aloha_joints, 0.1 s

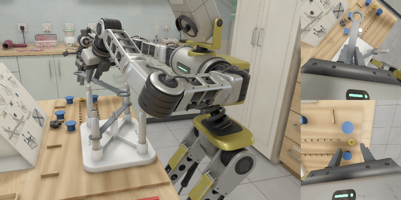R joints 92 74 -83 84 -90 88 0, 470 -469 123, 17 3 -98, 17 -99 0, 56. L joints 95 27 -67 103 -87 80 11, 441 -20 262, 24 -52 -82, -92 -40 -1, 21. Torso joints 328. Base. Camera 507 854 507, -28 -89 -35, -96 30 2
[1.661, 0.474, -1.165, 1.790, -1.512, 1.391, 0.190, 0.19, 1.603, 1.296, -1.456, 1.465, -1.578, 1.542, -0.002, 0.51, 0.328, 0.000, 0.000, 0.000]

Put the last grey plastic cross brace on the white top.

[1.667, 0.486, -1.198, 1.946, -1.583, 1.381, 0.426, 0.00, 1.603, 1.296, -1.456, 1.465, -1.578, 1.542, -0.002, 0.51, 0.328, 0.000, 0.000, 0.000]
